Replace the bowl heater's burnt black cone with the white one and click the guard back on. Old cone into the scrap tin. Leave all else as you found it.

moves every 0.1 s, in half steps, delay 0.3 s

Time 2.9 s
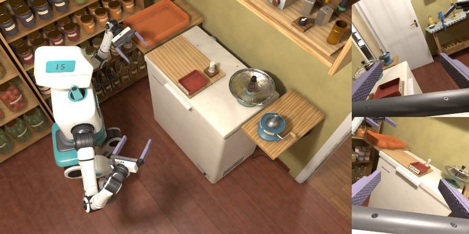C559 R447838426532517593593478472128e388891363 L440831559562509422423528443128e365893602

hold
R500496500 L500496500
R500488500e500488500 L500488500e500488500
R500476500e499476502 L500476500e498476499
R500466500e499466502 L500466500e498466499
R500458500e501458498 L500458500e502458501
R500448500e505450494 L500448500e504450505
R500452500e502454497 L500452500e502454504
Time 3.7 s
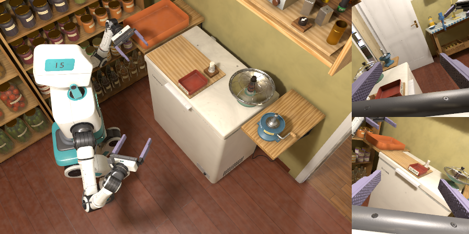C559 R447833426532517593593478472128e388886363 L440826559562508422423528443128e365888603

R500460500e500460500 L500458500e500460500
R500462500e500462500 L500462500e501462498
R500462500e500462500 L500462500e498464499
R500460500e500462500 L500462500e500462500
R500462500e499464502 L500464500e498462499
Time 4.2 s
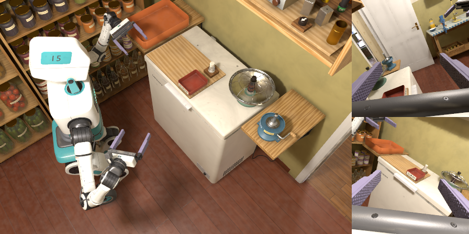C559 R447820426532517593593478472128e388874362 L440814559562509422423528443128e366875603

R500462500e499462502 L500462500e498462499
R500462500e499460502 L500460500e500460500
R500460500e500460500 L500460500e500460500
R500460500e500460500 L500458500e502460501
R500462500e500462500 L500460500e500462500
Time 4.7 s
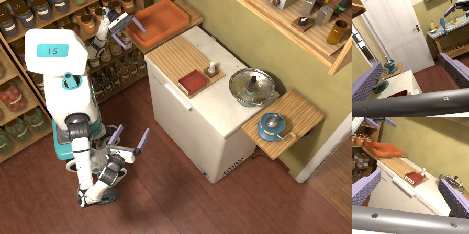C559 R447809426532517593593477472128e388863362 L440803559562509422423528443128e366864603

R500462500e499462502 L500464500e498462499
R500460500e500460500 L500460500e498460499
R500460500e499460502 L500460500e500460500
R500468500e496466505 L500468500e498466496
R500480500e494478505 L500482500e495478494
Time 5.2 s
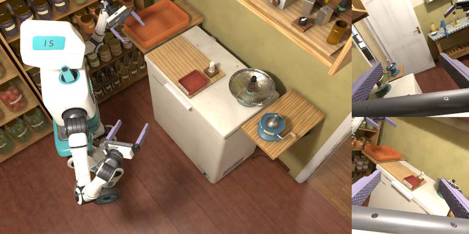C559 R447798426532517593593478472128e388852362 L440792559562509422423528443128e366853603

L500492500
hold
hold
hold
hold
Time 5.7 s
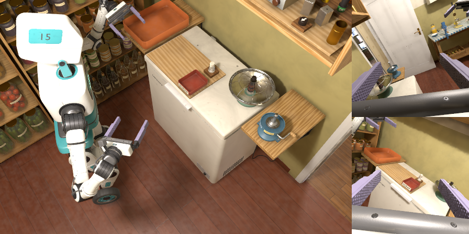C559 R447794426532517593593478472128e387847363 L440787559562509422423528443128e365848602

hold
B501500496
B502500488
B503500478
B504500470
L501500498 B506500462
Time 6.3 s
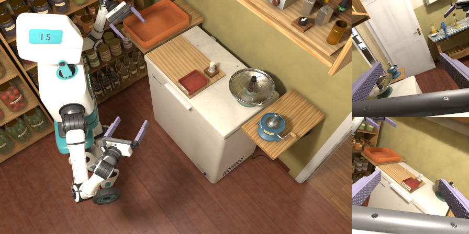C559 R446794424533517593593478471128e386847362 L441787558560508421422528444128e368848602

B507500454
R501500498 B508499447
B509499441
R498500499 B510499436
L501500498 B511500430
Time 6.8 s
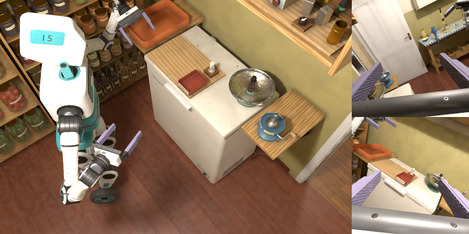C559 R440794410548517586587478456128e370847359 L456787543547509412414528457128e390848599

R500500500 B511500426
B511499423
R498500499 B512499421
B512499420
B512499420
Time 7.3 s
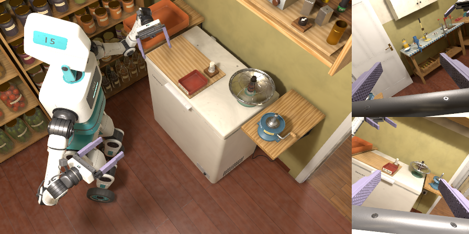C559 R423794390569517570572478434128e342847359 L474787513522509403406528482128e426848584

B512499420
B512499422
L500500500500500500500 B512499425
B511499428
B510500432
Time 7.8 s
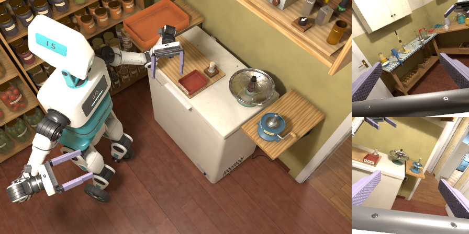C559 R398794372587517546549478416128e312847368 L485787474491509401405528511128e460848557

B509500438
B508500444
L502500501 B508499451
B507499458
R503500500 B505500466
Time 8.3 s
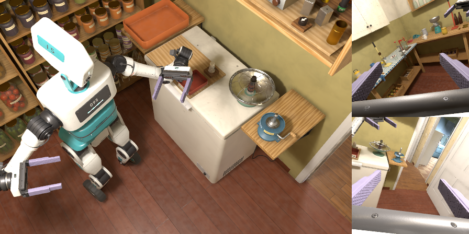C559 R375794365596517523526478406128e290847382 L484787442466509406411528535128e481848528

L500500503 B504500474
B503500482
R503500500 L500500503 B501500491
B503500498
B511500501
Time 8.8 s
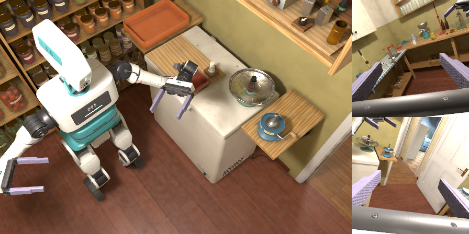C559 R363794363598517511515478404128e281847390 L481787426455509411415528545128e489848512

B523500500
L505502494 B535500500
B545500500
B553500500
B559500500
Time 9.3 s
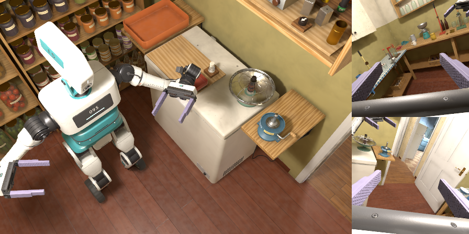C559 R369793356598517510514477404128e287847383 L487787420455509411415528545128e495848505

B562500500
B564500499
B564500499
B562500500
B558500500
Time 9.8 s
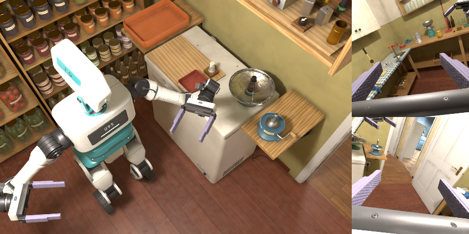C559 R391794332598517510514478404128e309847359 L509787395455509411416528546128e517848481

B551500500
B543500500
B533500500
B523500500
B511500500
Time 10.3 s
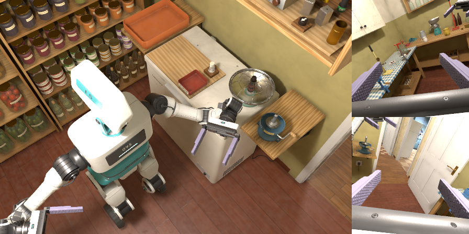C559 R411794309598517510514478404128e329847336 L529787372455509411416528546128e537848458

B503500502
B502500508
B506500516
B510500524
L503502500 B513500531
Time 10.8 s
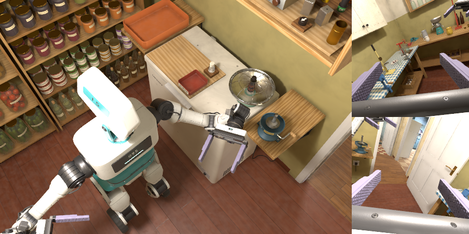C559 R416793304598517511515477404128e334847330 L533787368456509411415528545128e541848454

B516501538
B518501545
R503500500 B521501551
B523501557
B525501562
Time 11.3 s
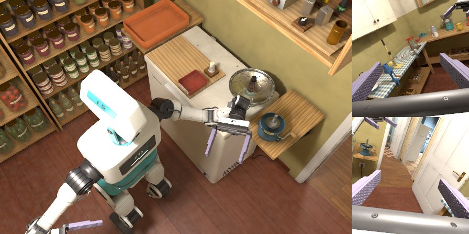C559 R436794299596517524527478406128e351847314 L544787378468509406410528533128e540848463

L502500501 B527502567
R502500501 B528502571
B529502575
L499500502500498500500 B531502578
R500500500 B532502580
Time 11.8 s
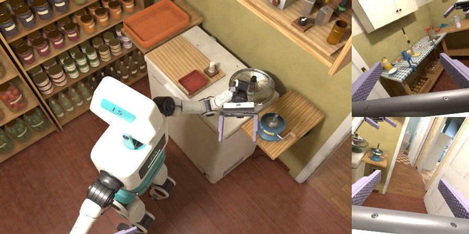C559 R475794296587517547549478416128e388847290 L560787399492509401405528511128e535848481

L502502501500500500500 B532503581
B532503581
B532502581
R500500500500500500500 B532502581
B532502579
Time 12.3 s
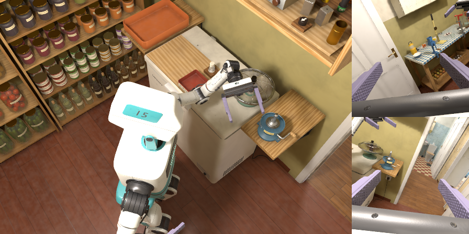C559 R523794306568517571573478435128e442847274 L572787430523509403406528480128e523848501

B531502576
B529502573
B527502570
B526502565
B524502560
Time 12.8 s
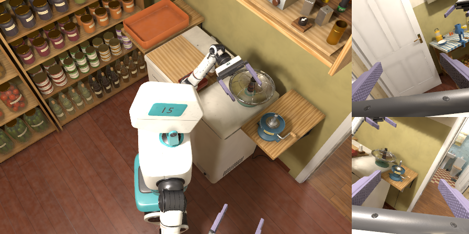C559 R564794329544517588589478460128e496847274 L575787462551509414416528453128e507848515

L501500498 B522501554
B519501548
B516501542
B514500535
R498498499 B511500528
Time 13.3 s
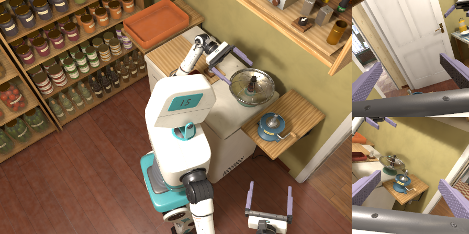C559 R590794354523517596596478481128e535847286 L570787486568509428429528436128e492848523

R500500497 L501500498 B508500520
L501500498 B505500512
R498500496
R500500497
hold
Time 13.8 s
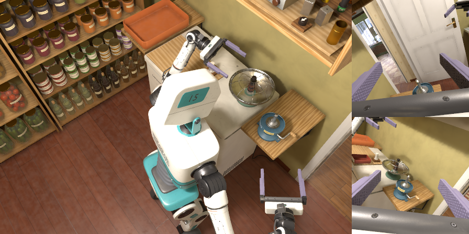C559 R598794366514517597597478490128e551847293 L567787496575509435435528429128e485848525

hold
L500500500
hold
hold
Re492494494
Re479486484
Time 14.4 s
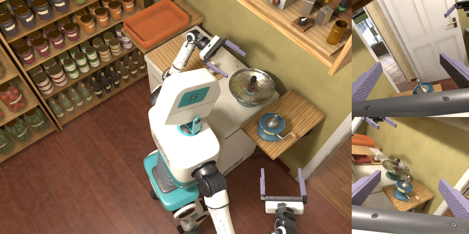C559 R598794366514517597597478490128e551847293 L567787496575509435435528429128e486848525

Re470478477
Re468476476
Re470474477
Re470474480
Re472472481
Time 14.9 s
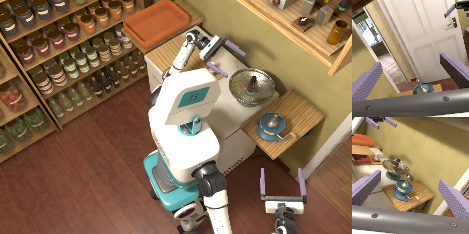C559 R598794366514517597597478490128e546843289 L567787496575508435435528429128e485848525

R499502504500500500482e476474485 L500500500500500500460
R502508517500498500500e489486492 L500500500500500500460
R504516535502494501500e504494498 L500500500500500500460
R507528560504490501500e511494498 L502502501500500500460
R511538583506488502500 L500500500500500500472
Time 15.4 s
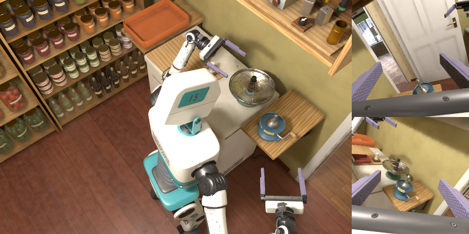C559 R598794367514517598597478490120e540836284 L567787496575508435435528429120e486848525

R509546599506488502500 L500500500
R506552606509486502500
R499558609510488503500
R494562602512490504500e540480503
R489558592512492504500e540482503
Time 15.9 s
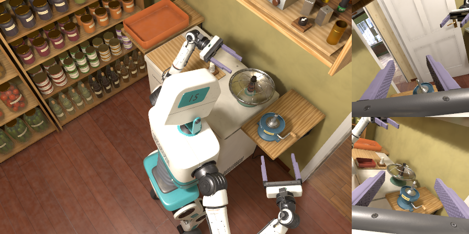C559 R600805390501512599598480501110e546833284 L567787496575509435435528429070e486848525

R486552582512494504500
R483548577510496503500
R482546574510498503500e539526524
R479546574510500503500e534550538
R474550582509500502500e532568551
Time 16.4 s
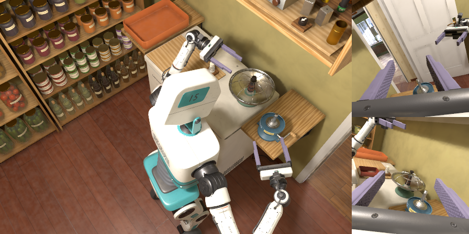C559 R597820415493500600598483507110e559830287 L567787496575509435435528429070e485848525

R465554594508500503500e529576564
R458556601508502503500e529570569 L505506504499496502500
R454558603e531558573 L508514509498490506500
R452558601500504500500 L518526516497480510500
R453558600496508499500 L525540524495470514500
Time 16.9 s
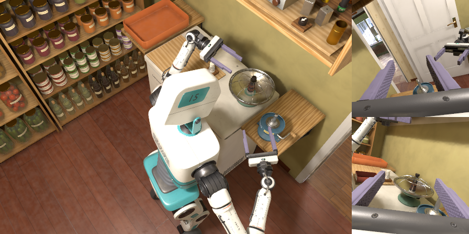C559 R588834439494491599599485505110e567848302 L567788496576509436436527428070e485849525

R462552589494510501500 L528546526495466516500
R475544571493510500500 L530546527495466516500
R479542562492512501500 L528546526494468518500
R489550569488520503500 L532556531493462522500e477500500
R495566584482530507500 L537570540492452527500e482494504
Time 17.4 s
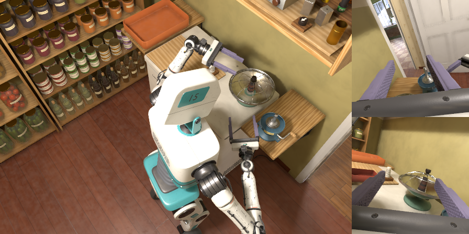C559 R577849464501493600599485498110e581853322 L574798502589517457454517413070e477851523

R507574585478542513500e499542629 L541578545491444528500e496490509
R521572568476550522500 L541580548491442528500e516486512
R531566553478548526500 L538580546491442528500e541488508
R537562550484538521500 L537580545492446527500e562494501
R541558555492526514500 L536578539493456522500
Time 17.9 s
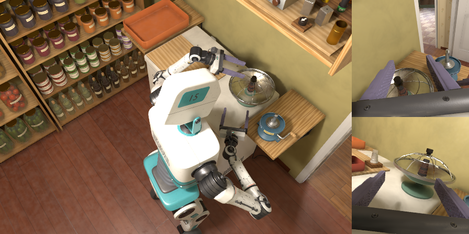C559 R577866485533510594594493468110e585859352 L584817513592538497496503400070e475849525

R541550558497514508500 L535576531495468516500
R533540552498504503500 L529564521498482509500
R524528538 L522546511500492503500
R516516522 L514528505
hold
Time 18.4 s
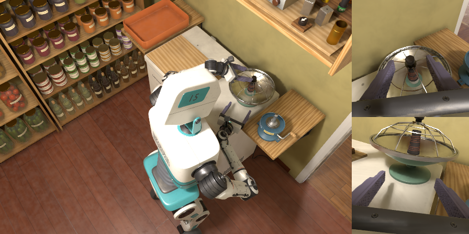C559 R587881499550522584586500449110e577864372 L594837522580554526531500405070e487851523

hold
R500500500
hold
hold
R507500510 L509506504
R515500524 L520512507499500502500
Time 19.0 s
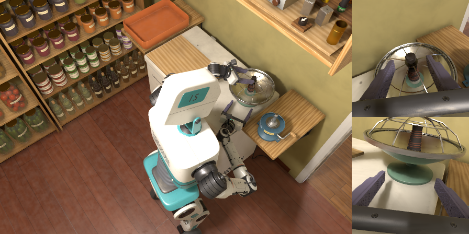C559 R589883502550523584586500449110e576864374 L596841523579554527532500405070e487852522

R523502537 L527518508
R530504547 L527518508
R533502552 L527518508
R534502555 L528518509
R533504552 L527516508
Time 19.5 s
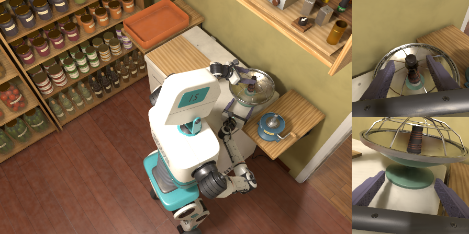C559 R593884509550522584586500449110e576862380 L600844524579555527532500405070e489853521

R531504548 L520514507
R523508537 L512508504
R513516522 L504502501500500500480
R506520509
R502520501
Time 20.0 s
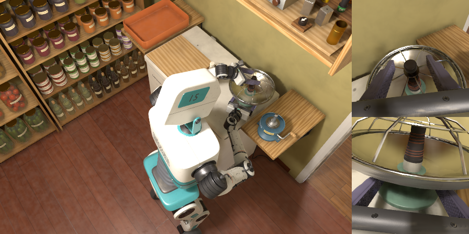C559 R602884523550522584586500449110e573856393 L606848527579555527532500405070e492854519

R498518499
L500502503500500500460
L500502503500500500460
L502502501500500500471
hold
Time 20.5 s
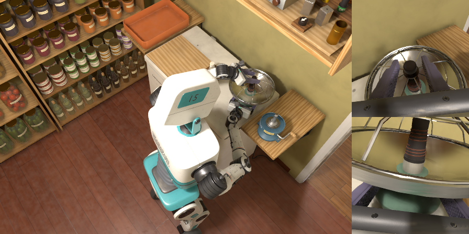C559 R603886525550521584586500449110e571856395 L607848526579555527532500405040e492854519

L500500500
L500490500
L500478500
L503464500
L503446500
R501518496496500505500 L500428500
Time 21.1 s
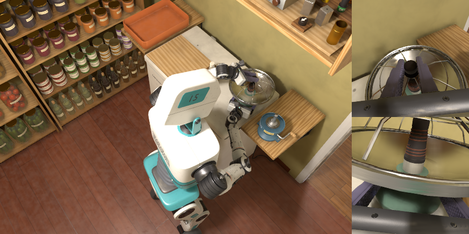C559 R603886525550520584586500449110e571857395 L607848527578557527532500405027e493853519

L499454502
L502458504
L502464501
L502480501
hold
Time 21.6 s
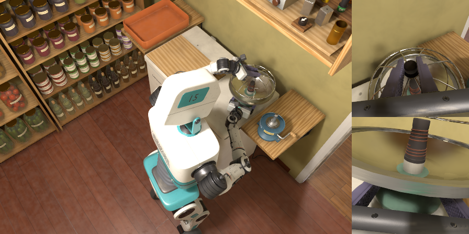C559 R603886525550521584586499449110e571856395 L607834527579555527532500405027e499848522

hold
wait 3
L500502503
L502502504
hold
L502500501
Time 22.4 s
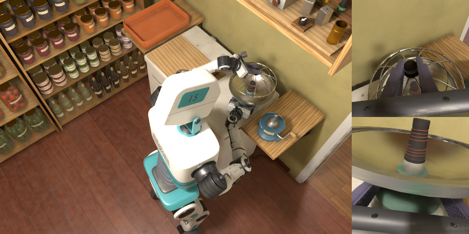C559 R603886525550521584586499449110e571856395 L607832527579555527532500405027e501846522

hold
L499500502
L490502510500498500500
L476504522500492500500
L455504537500484500500
L437506551500480500500
L422508564500476500500e440506510
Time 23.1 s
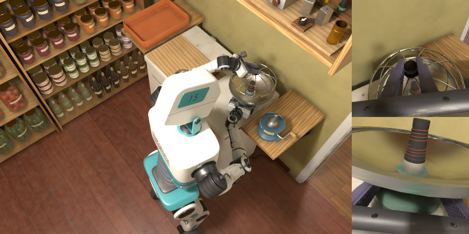C559 R603886525550521584586499449110e571856395 L605832528579555528534500406027e498846523

L413508570499472502500e437506508
L410508570499470502500
L410508570502470501500
L410510570502470501500
L410510570500470500500
